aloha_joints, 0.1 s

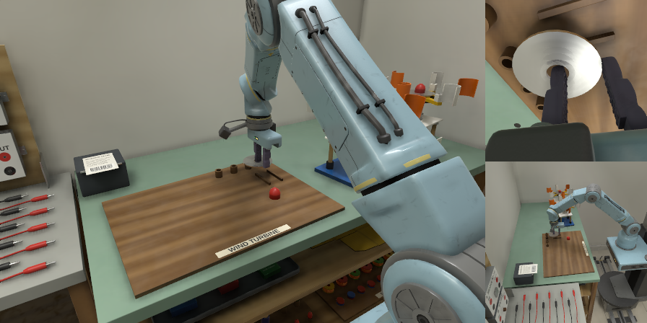R joints -1 44 -21 87 2 61 49, 626 -116 67, 0 0 -100, -100 2 0, 31. Torso joints 504. Base. Camera -38 291 417, 80 -43 -42, -48 -87 -3
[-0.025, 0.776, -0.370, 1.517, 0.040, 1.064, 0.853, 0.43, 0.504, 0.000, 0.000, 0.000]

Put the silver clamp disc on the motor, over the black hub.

[-0.021, 0.695, -0.393, 1.466, -0.049, 1.221, 0.807, 0.32, 0.504, 0.000, 0.000, 0.000]
